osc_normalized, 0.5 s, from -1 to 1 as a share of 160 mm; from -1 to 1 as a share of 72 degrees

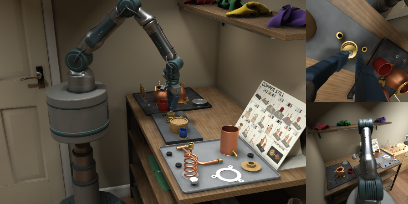R 498 -182 100, -3 22 -97, -20 95 22, 23. Base. Camera -51 -1941 825, 23 90 -36, 97 -25 -2

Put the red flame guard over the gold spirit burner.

[0.072, 0.608, 0.141, -0.090, 0.016, -0.195, -0.90, 0.000, 0.000, 0.000]
